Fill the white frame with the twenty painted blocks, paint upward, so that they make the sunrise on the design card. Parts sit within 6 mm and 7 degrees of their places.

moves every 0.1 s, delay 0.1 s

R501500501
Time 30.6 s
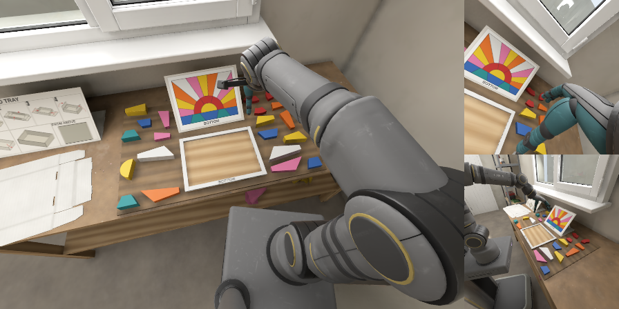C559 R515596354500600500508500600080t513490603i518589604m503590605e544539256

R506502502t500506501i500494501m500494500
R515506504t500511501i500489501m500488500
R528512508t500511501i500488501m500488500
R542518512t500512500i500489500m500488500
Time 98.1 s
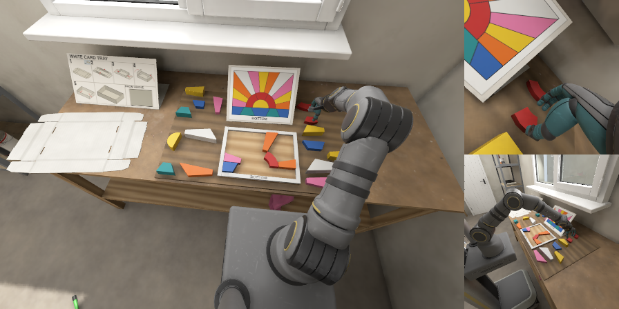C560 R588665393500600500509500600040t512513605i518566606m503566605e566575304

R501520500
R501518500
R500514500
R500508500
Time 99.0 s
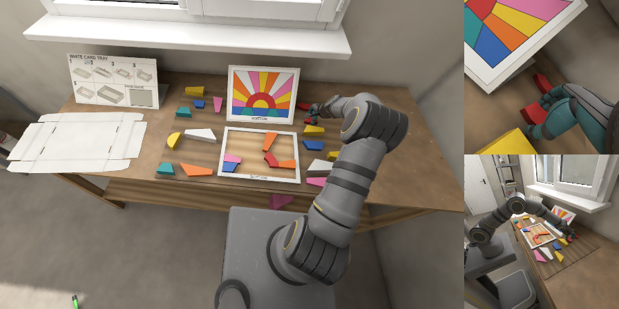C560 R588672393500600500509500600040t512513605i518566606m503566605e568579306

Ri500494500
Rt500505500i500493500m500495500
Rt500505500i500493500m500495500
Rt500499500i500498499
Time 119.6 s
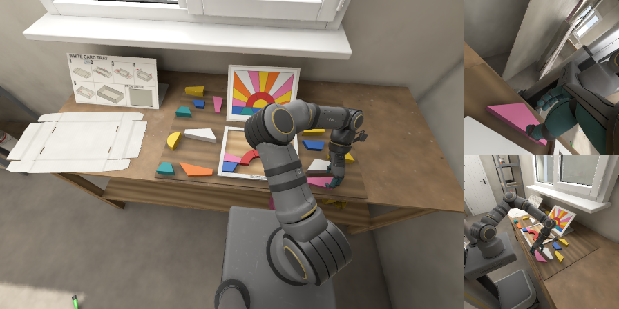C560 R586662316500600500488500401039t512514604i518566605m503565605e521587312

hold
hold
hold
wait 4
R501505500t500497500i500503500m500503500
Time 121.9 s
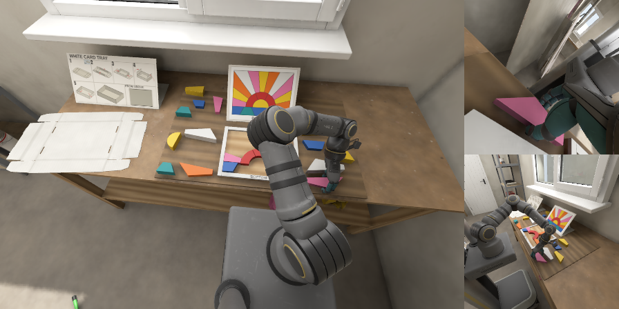C560 R586671316500600500487500401038t512514604i518565605m503565605e522591314

Rm500496500
Rm500496500
Rt501504500i500498500m500501500
Rt501509499i500495499m500501500
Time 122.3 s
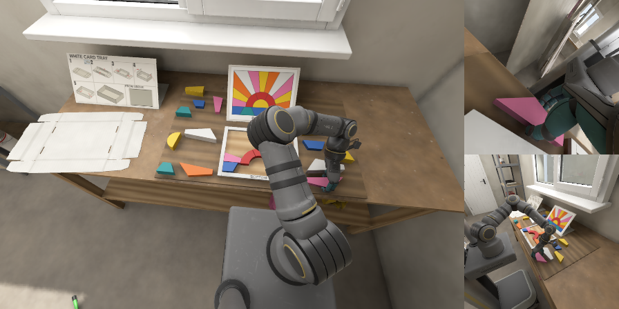C560 R586671316500600500487500401037t513513604i518564605m503563605e522591314

R500495500t501507500i500497500
R500486500i500497500m500499500
R499474502500499500500t500506499i500496499m500498499e493490494
R496463506500496500500i500494499
R486462518500490500500t500508499i500493499m500496499
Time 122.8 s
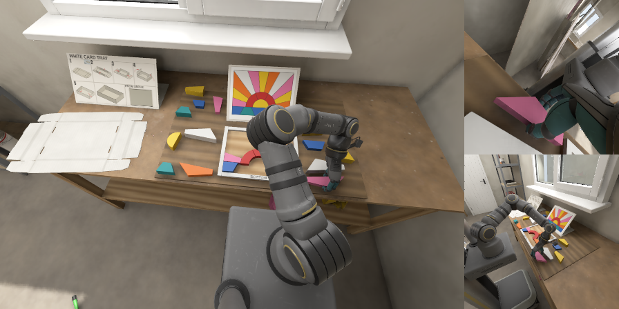C560 R586666316500600500487500401036t513515604i518564605m503563605e520588313

R472471535500481500500
R460484549499473500500t501510499i500493499
R454493557499468500500t501511498
R452498559500467500500t501512498i500492499
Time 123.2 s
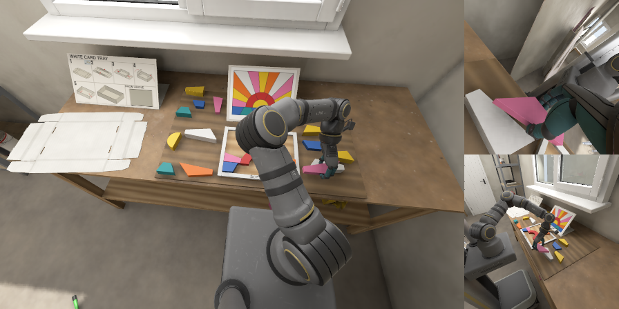C560 R576657328501600500510500401035t512515605i518563605m503562605e512586307

R452501558500468501500
R456505553501471501500
R464512544500475501500
R474516531501482500500
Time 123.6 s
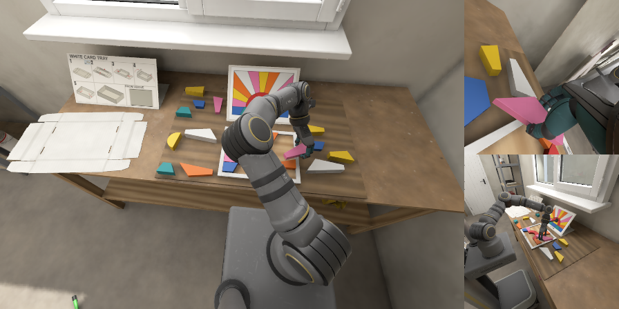C560 R560658347500600499546499411035t512515604i518564605m503562605e507589305

R486518518501490500500
R495514508501496500500
hold
hold
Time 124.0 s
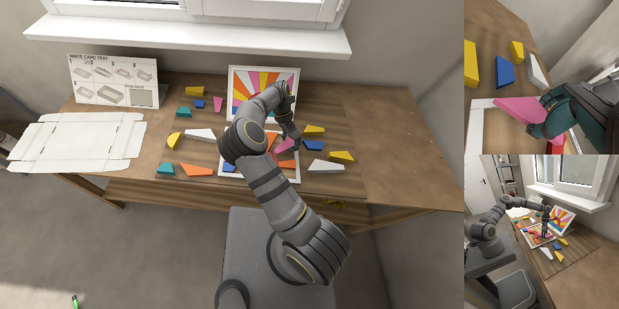C560 R555663353501600500556499417035t512515604i518564605m503562605e506593306

hold
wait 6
R500501500
R499502500500500501500
R499504501
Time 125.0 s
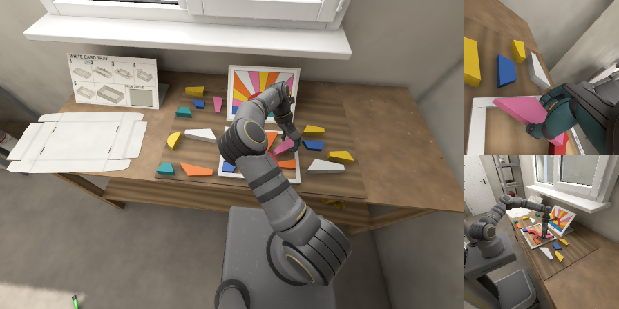C560 R555664353501600500556500417035t512515604i518564605m503562605e506593306

R500505500e499505501
R500506500
R500505499
R500505499
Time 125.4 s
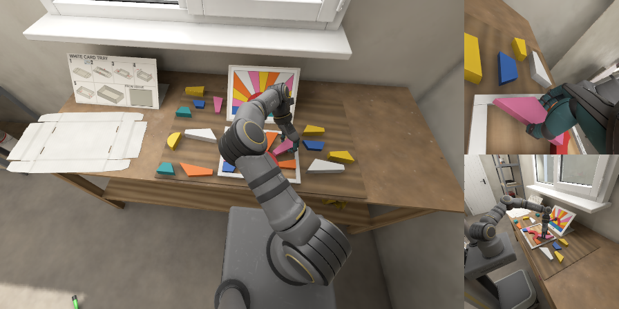C560 R555666354500600500556500417035t512515604i518564605m503562605e506594307

R501505499
R501506499
R502506499
R501505499
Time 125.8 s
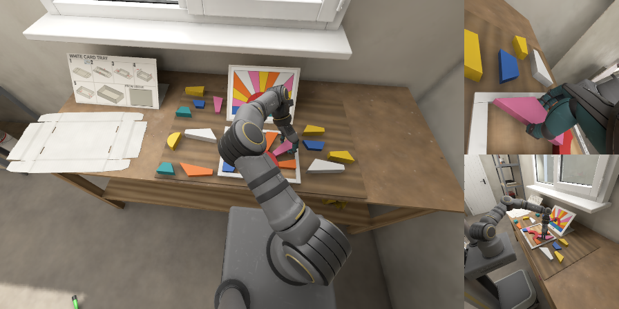C560 R555667353500600500556500417035t512515604i518564605m503562605e506595307

R501505499
hold
hold
hold
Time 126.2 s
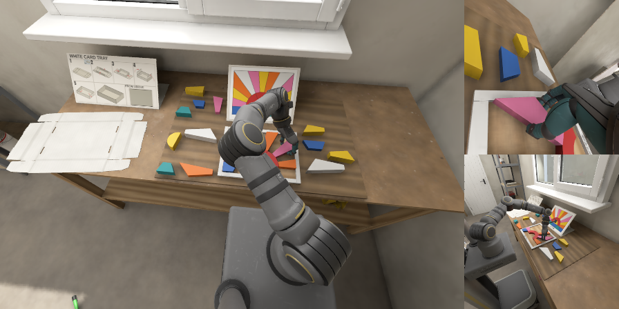C560 R555669353500600500556500417035t512515604i518564605m503562605e506595307

R501500500
hold
hold
Rt500506499i499496499m500498500
Rt501500500i500499500m500499500
Rt500499500i500501500m500501500
Rt500498500i500502500m500502500
Rt500498500i500503500m500503500
Rt500497500i500503500m500503500
Rt500497500i500503500m500503500
Rm500503500
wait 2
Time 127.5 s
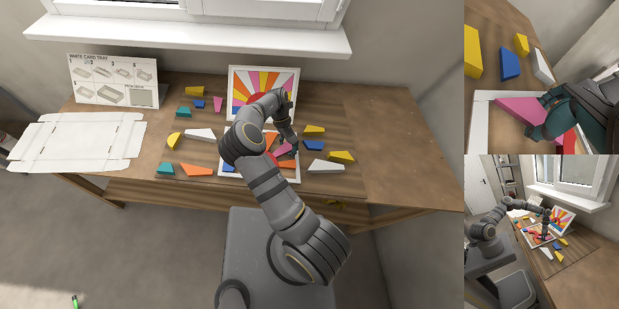C560 R555669353500600500556500417045t512510604i518568605m503568605e506595307

Re502496500
Re507489501
Re513482502
Re517479502
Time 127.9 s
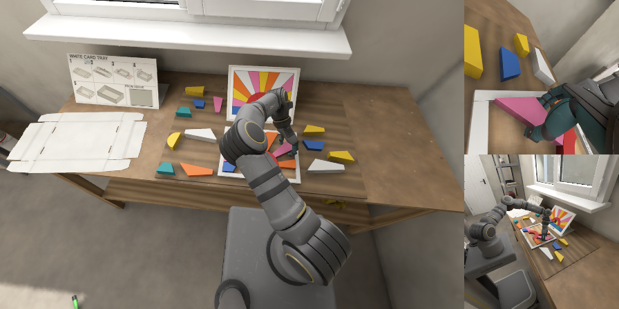C560 R555669353500600500556500417046t512510604i518569605m503568605e508593307

R501492500e517476499
R500482500e512478496
R491471497500493500500e500475486
R478466494500483500500
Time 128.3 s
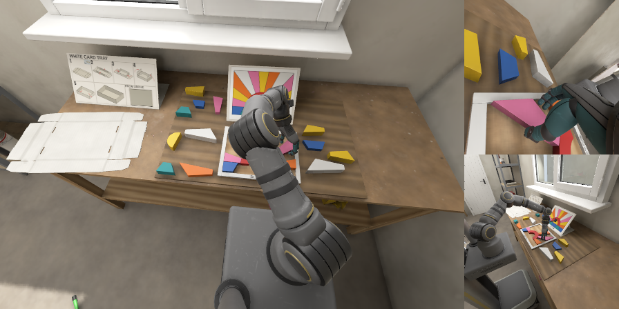C560 R554665353500600500558500418046t512510604i518569605m503568605e512585306

R462471489500470500500
R449482486500460500500
R441492483499454500500
R438498483499452500500
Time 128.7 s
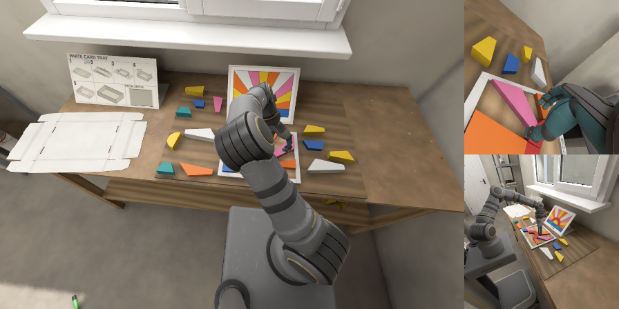C560 R539657349500600500586500448046t512510604i518569605m503568605e504574291

R437500482500451500500
R437500482500450500500
R437500482500450500500
R437500482500451500500
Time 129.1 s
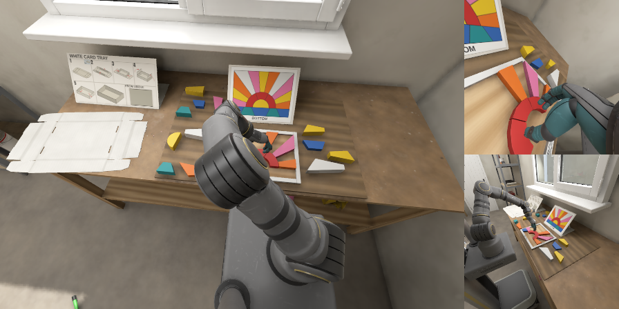C560 R517657342500600500600500505046t512510604i518569605m503568605e501566273

R437500483500451500500
R437500483500451500500
R437500483500451500500
R438499482500451500500
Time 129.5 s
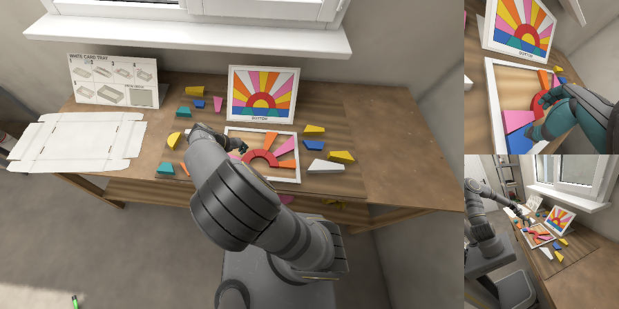C560 R493657335500600500576499565046t512510604i518569605m503568605e502562262

R438500482500451500500
R438501482500451501500
R443504484500455501500
R450508486499460501500
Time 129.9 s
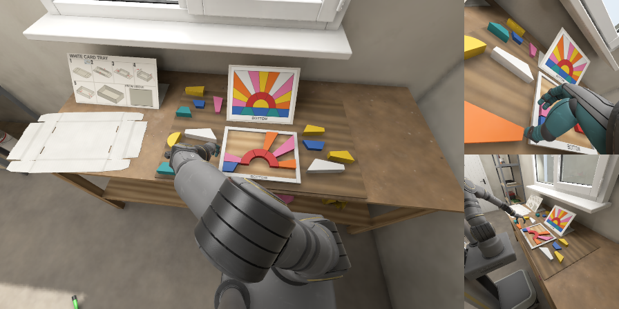C560 R474657330500600500536500593046t512510604i518569605m503568605e505560257

R464512491500471501500
R479516495500483501500
R491513498500492501500
R498508500
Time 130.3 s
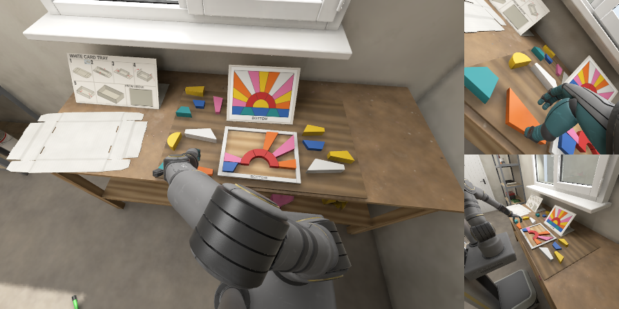C560 R465662327500600500510500600046t512510604i518569605m503568605e502562256

hold
hold
hold
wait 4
R501505501t500497500i500503500m500503500
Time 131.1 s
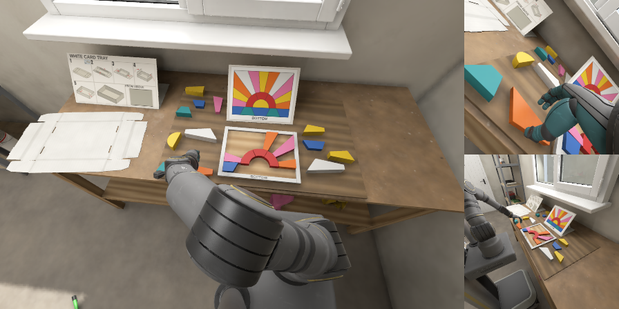C560 R465663327500600500509500600046t512510604i518569605m503568605e502563256

R501511501
R501517501
R501520500
R501518500
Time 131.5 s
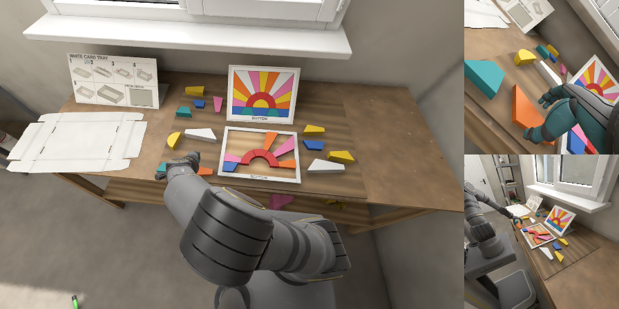C560 R465668327500600500509500600051t512507604i518571605m503571605e498565256

R501514500
hold
R501503501500500500500
hold
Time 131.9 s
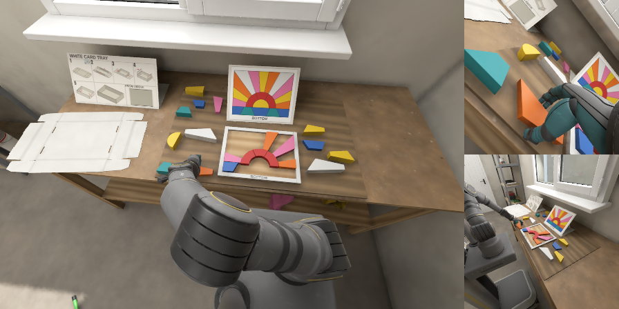C560 R465671327500600500509500600051t512507604i518571605m503571605e496568256

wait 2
Rt500505500i500495500m500495500
hold
Rt500505500i500495500m500495500
Rt500505500i500495500m500495500
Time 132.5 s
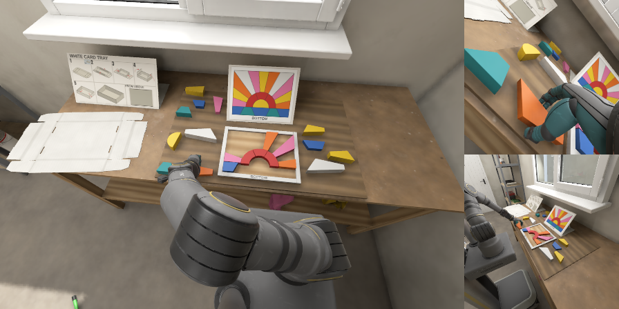C560 R465671327500600500509500600044t512511605i518567605m503567605e496568256

Ri500495500m500495500
Rt500504500i500495500m500495500
Rt500499500i500499500m500495500
Rt500501500i500499500m501500500
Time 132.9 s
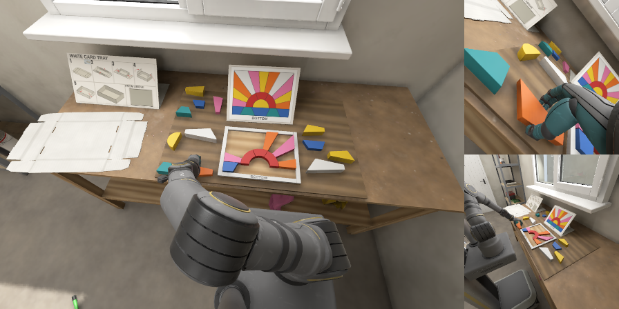C560 R465671327500600500509500600037t512512605i518564606m503561605e496568256

Rt501505499i500496499m500500499
Rt501511499i500494499m500499500
Rt501512498i500493499m500497499
hold
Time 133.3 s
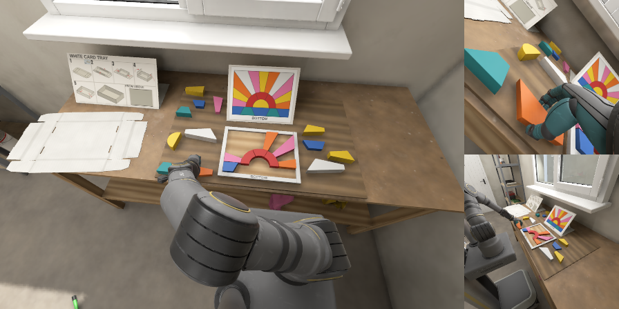C560 R465671327500600500509500600035t513514604i518563605m504562605e496568256

R501495500t501511498i499492499m500495499
R501486500
R503474502500501500500i499491498
R507462505500503500500m500496499
